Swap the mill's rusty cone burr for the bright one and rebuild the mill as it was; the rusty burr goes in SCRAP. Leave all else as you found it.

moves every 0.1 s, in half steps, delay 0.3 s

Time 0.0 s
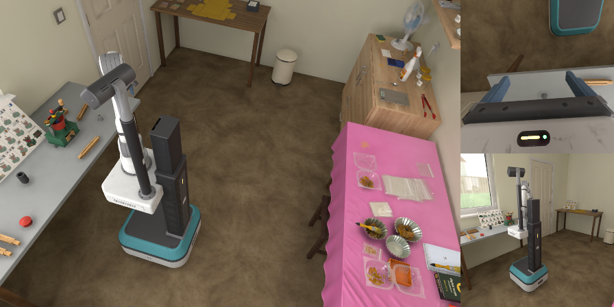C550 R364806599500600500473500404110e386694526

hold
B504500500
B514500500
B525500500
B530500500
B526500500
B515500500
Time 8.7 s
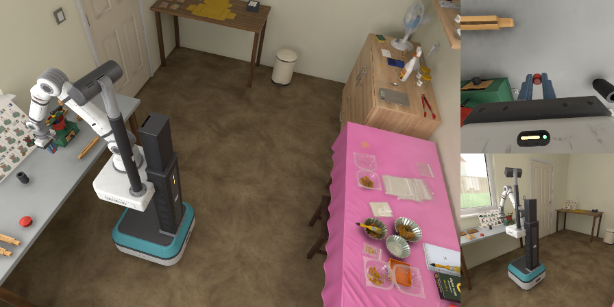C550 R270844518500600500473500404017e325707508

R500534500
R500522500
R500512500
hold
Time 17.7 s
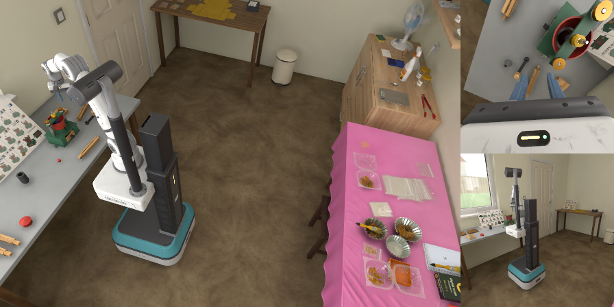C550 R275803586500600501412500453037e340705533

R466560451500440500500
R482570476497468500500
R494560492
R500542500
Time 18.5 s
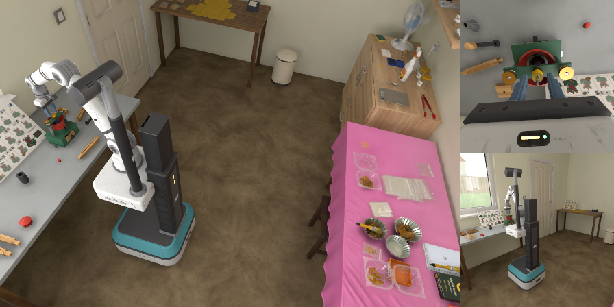C550 R261814567501600500473500404037e331708527

R500500500
hold
hold
hold
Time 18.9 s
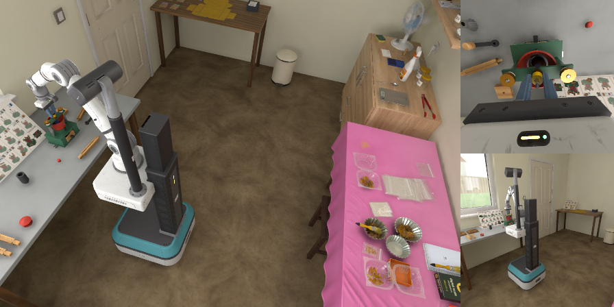C550 R261815567500600500473500404021e330709527

hold
hold
R500502500
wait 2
R500482500
R500458500
R500432497
R500422490
R493434458
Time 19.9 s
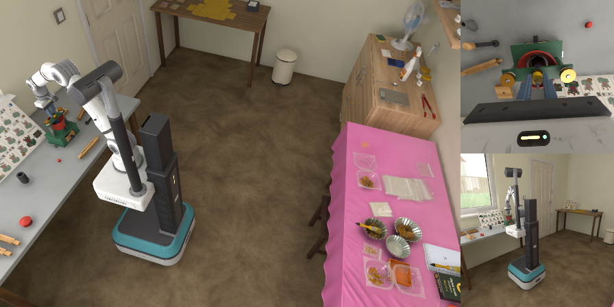C550 R261814567500600500473500404020e331708527

R487460422
R485496402
R483524400
R485550409
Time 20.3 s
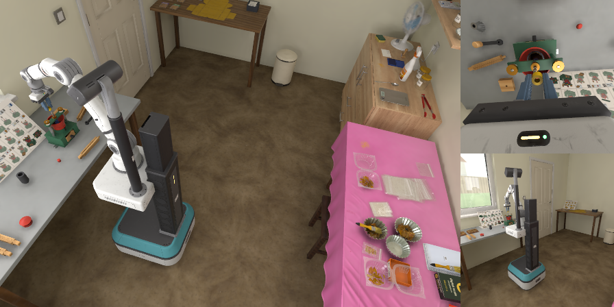C550 R260800563500600500473500404020e336704523

R487564418
R489578431
R492588442
R491596452
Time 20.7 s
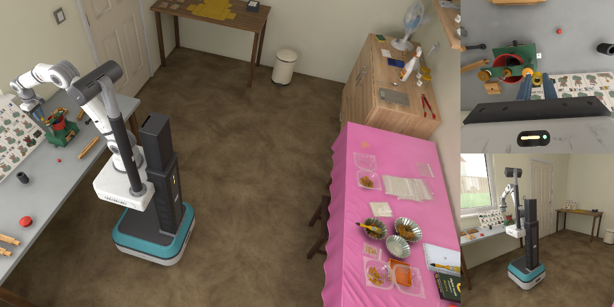C550 R257803543500600501473501404020e335702515

R494600462
R497602472
R497604480
R498606487
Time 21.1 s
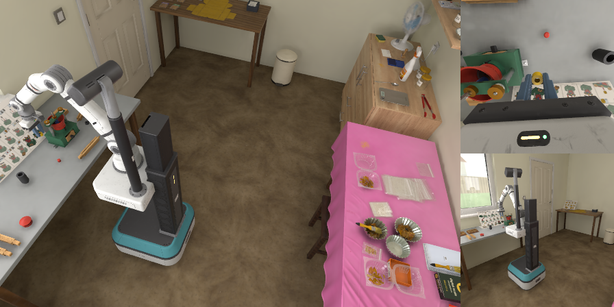C550 R255822530500600500473501404020e327707511

R498604491
R499588496
R500568497
R500544500
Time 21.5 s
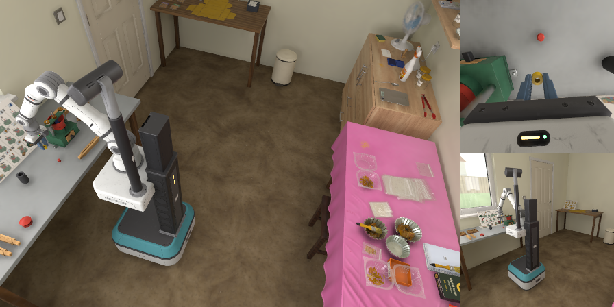C550 R254844525500600500473500404020e315716512

R500526500
R501510502
hold
hold
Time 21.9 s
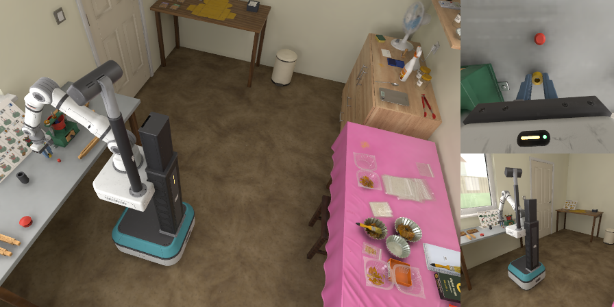C550 R254859524500600500473500404020e307725513

R502504499500500500516
hold
hold
hold
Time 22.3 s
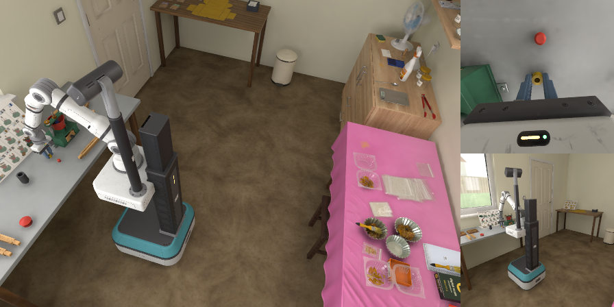C550 R254860524500600500473500404020e307726514

hold
hold
hold
hold
R500478500
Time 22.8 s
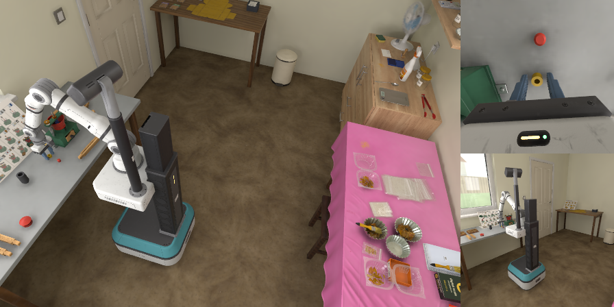C550 R254861524500600500473500404036e306726513

R501454502
R501424504500504500500
R500404507500512500500
R502392513500522500500
R504392519500532500500
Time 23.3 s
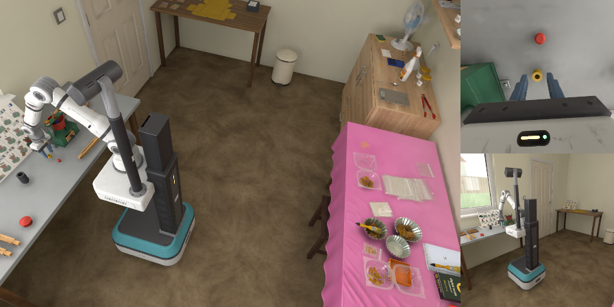C550 R255855525500600500473500404036e309723513

R505394531499546498500
R509398538499560498500
R510404547502574499500
R512410556502588499500
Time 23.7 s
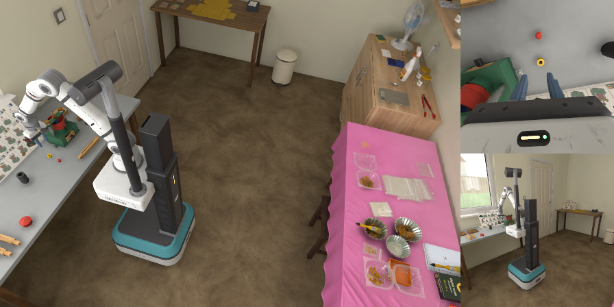C550 R255832528499600500455500410036e320712512

R511424562500598500500
R512436566500602500500
R512450566500604500500
R513460565502604499500
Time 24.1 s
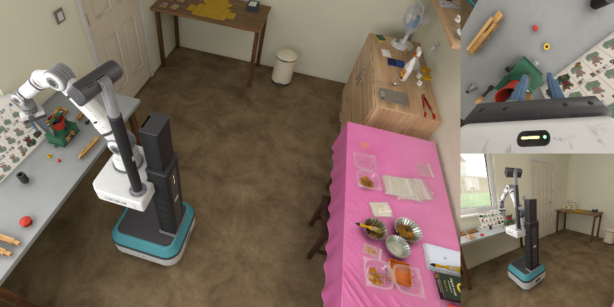C550 R257812538500600500414500449036e331704514

R513472565502604499500
R512480566502604499500
R513488568500606500500
R513496568501606502500
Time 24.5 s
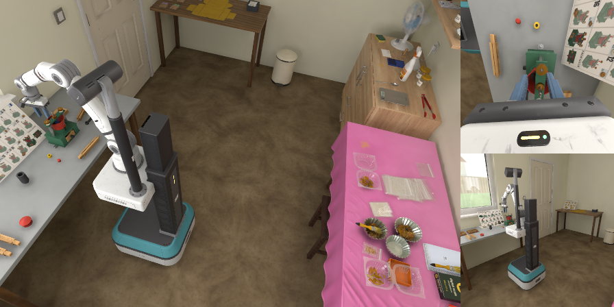C550 R260802552500600500403500523036e335702518

R513504565503604500500
R513514565502604499500
R512532563500602500500
R512546560500594500500
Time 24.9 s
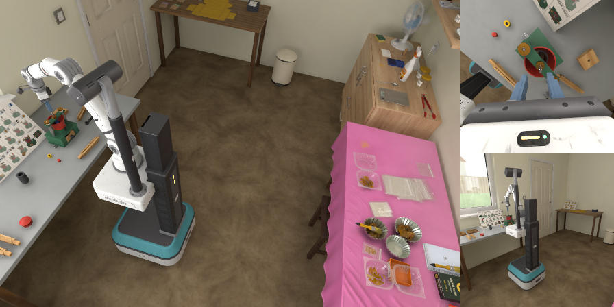C550 R262800567500600500446500584036e336704524

R510552540500566500500
R504546522503536500500
R500526507503514500500
R501508502
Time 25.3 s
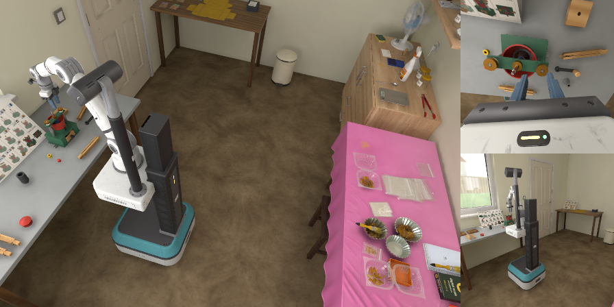C550 R265807580500600499513500599036e334708531

R502500499
hold
hold
hold
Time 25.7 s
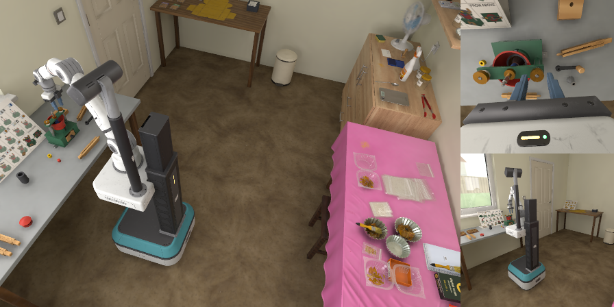C550 R265812581500600500523500597036e332710534

R500512500
R497522500
R497524500
R500518500
hold
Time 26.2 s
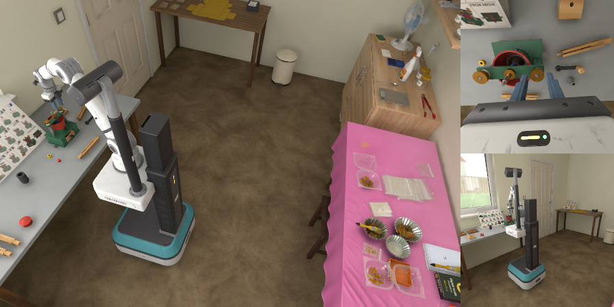C550 R265813581500600501523499597036e332710534

hold
R500500500
R500500500500500500464
hold
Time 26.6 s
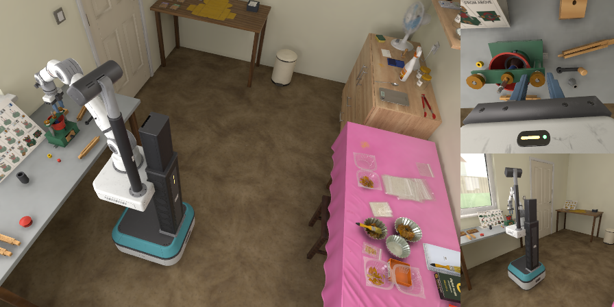C550 R265817581500600500523500597036e330712535

hold
hold
hold
hold
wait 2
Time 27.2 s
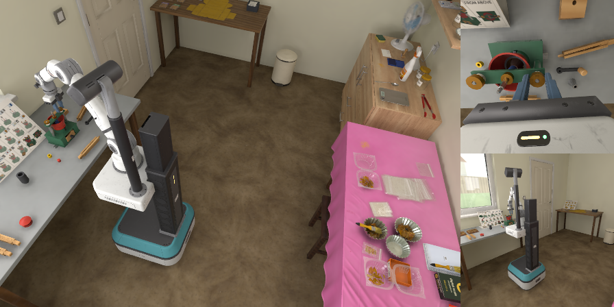C550 R265817581500600500523500597029e330712535

R500500500500456500500
R500500500500412500500
R500500500497394500500
R500500500497394500500
R500500500500392500500
R500498500500392500500
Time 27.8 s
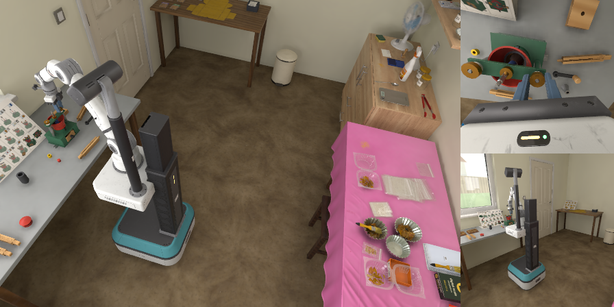C550 R265817581500600501492499600029e330712535

R500498500498392501500
R500498500498392501500
R500498500499392498500
R498498501500392500500
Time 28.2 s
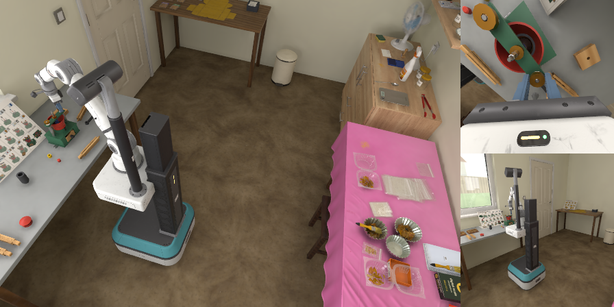C550 R265817581500600501424500565029e330712535

R498498501500392500500
R498498501500392500500
R498498501500392500500
R498498501500392500500
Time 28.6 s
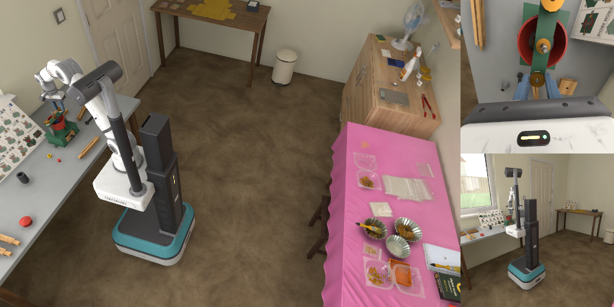C550 R265817581500600500400500493029e331712535

R498498501500392500500
R498498501500392500500
R498498501500392500500
R497498500500392500500
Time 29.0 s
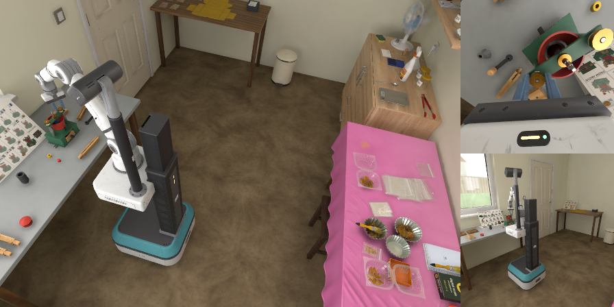C550 R265817581500600500435500424029e331712535

R497498500499392498500
R497498500499392498500
R497498500498392501500
R497498500498392501500
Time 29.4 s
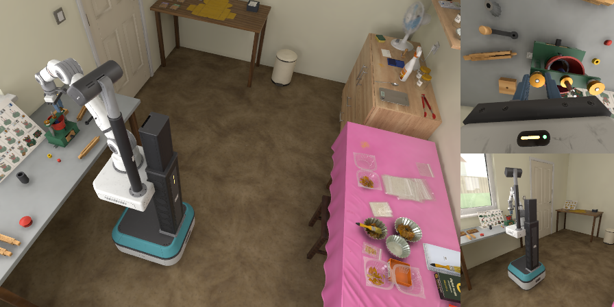C550 R265817581500600501507501400029e331712535

R497498500498392501500
R499496498498392501500
R499496498497392500500
R499496498499392498500
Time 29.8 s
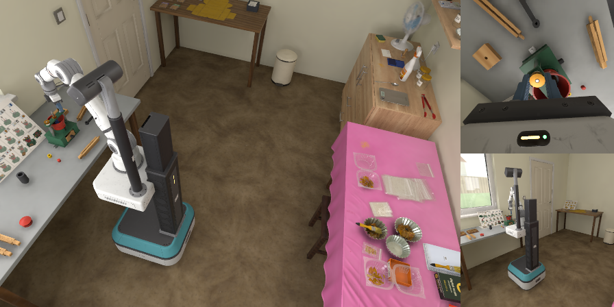C550 R265817581500600501576500435029e331712535

R499494498500392500500
R499494498500400500500
R499494498500436500500
hold
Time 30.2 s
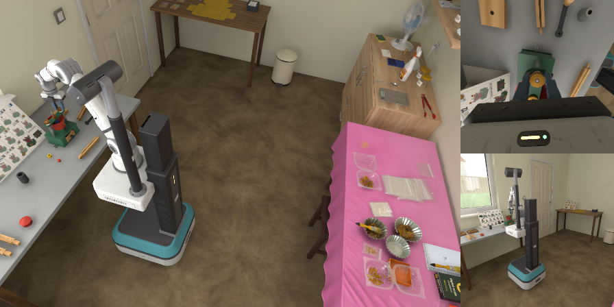C550 R265817581500600500600500507029e331712535

R499494498500496500500
hold
R499494498500500500510
R499494498500502500508
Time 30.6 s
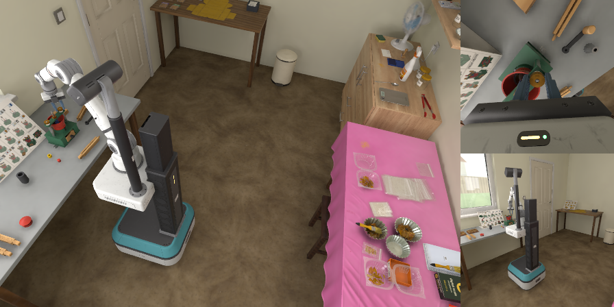C550 R265817581500600500585500553029e331712535

hold
R502498499
R501500502500508500500
R501500502500544500500
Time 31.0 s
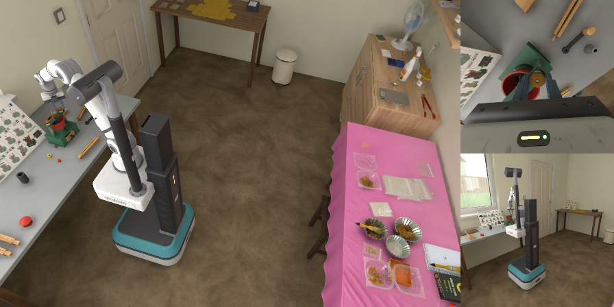C550 R264816581500600500585500553035e331711534

R502500499500582500500
R502502499500602500500
R500500500500608500500
R500500500500608500500
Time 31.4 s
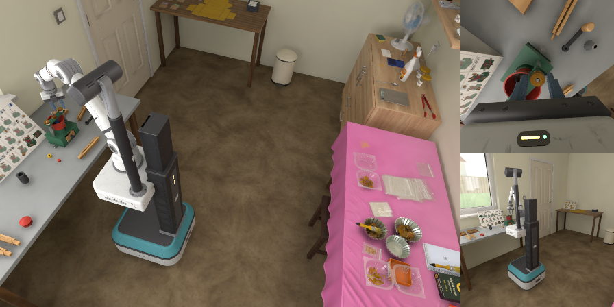C550 R264816581500600500591500542037e331711534

R500500500500608500500
R500500500500608500500
R500500500500608500500
R500500500500608500500
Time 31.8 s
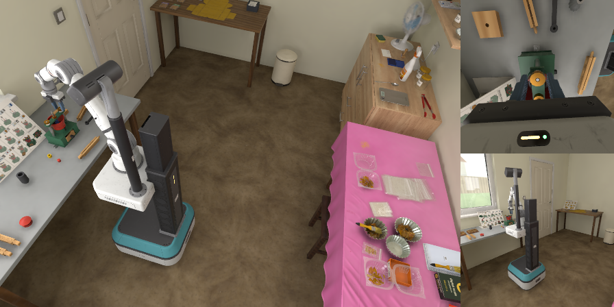C550 R265816581500600500594500467037e331711535

R500500500500608500500
R500500500500606500500
R502500499500606500500
R502500499499608498500
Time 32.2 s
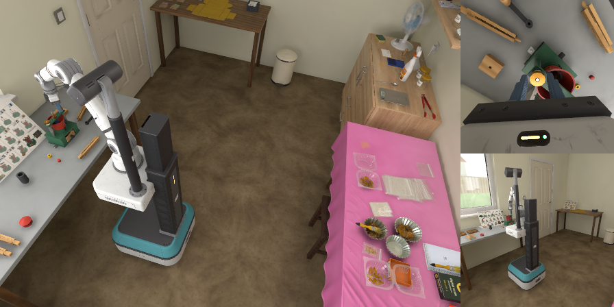C550 R265816581500600500543500410037e331712535

R500500500499608498500
R500500500502608499500
R500500500502608499500
R500500500500608500500
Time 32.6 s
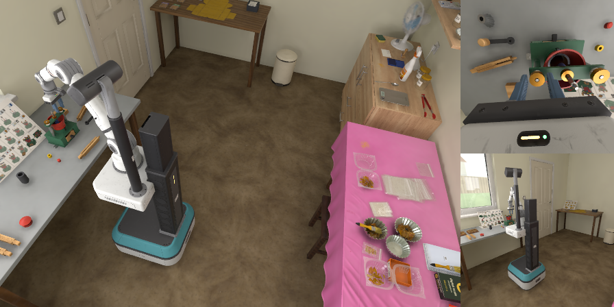C550 R265817581500600500467500406037e331712535

R500500500500608500500
R500500500500608500500
R502500499500606500500
R500500500502606499500
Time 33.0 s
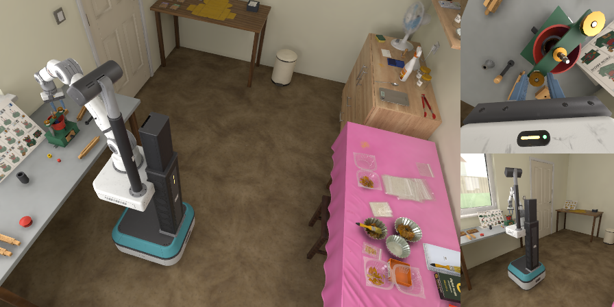C550 R265817581500600500410500457037e330712535

R500500500502608499500
R500500500501608502500
R501500502501608502500
R500498500500608500500
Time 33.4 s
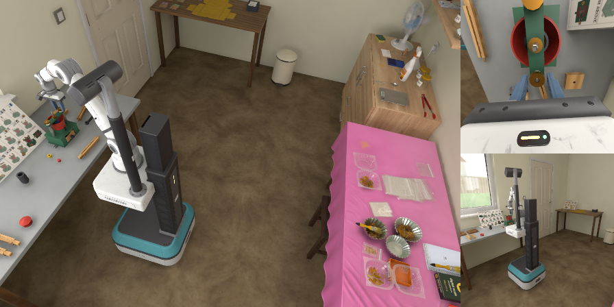C550 R265817581501600500405501533037e330712535

R499500498500608500500
R500500500502608499500
R503500500502600499500
R500500500500564500500
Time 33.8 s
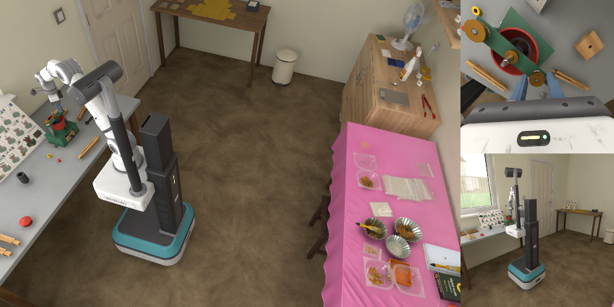C550 R265817581500600500457500590037e330712535

hold
R500500500500504500500
R500500500500500500463
hold
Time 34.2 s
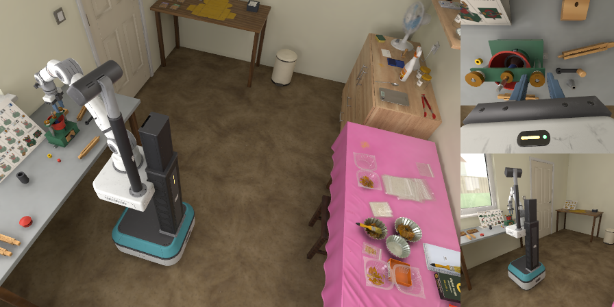C550 R265817581500600500521500598037e330712535

hold
hold
R502498499500492500500
R502498499500456500500
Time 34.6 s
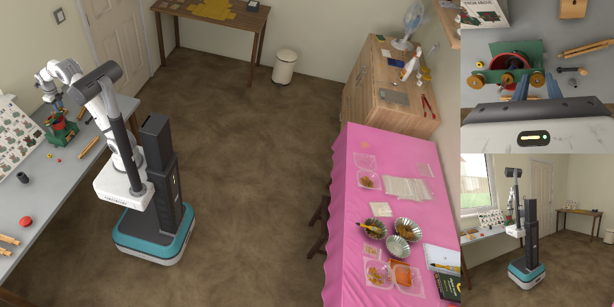C550 R264817581500600500523500597030e330712535

R502498499500416500500
R502498499500396500500
R500498500500394500500
R501498502498394501500
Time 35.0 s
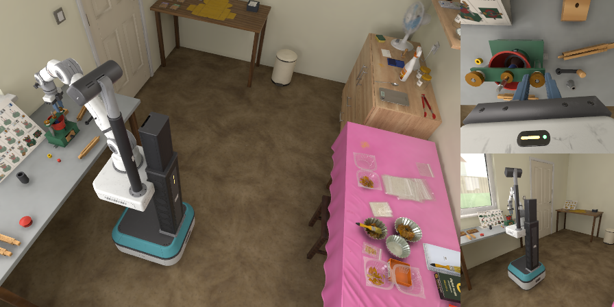C550 R264817581500600500510500599029e330712535

R501498502498392501500
R501498502500392500500
R501498502500392500500
R501498502500392500500
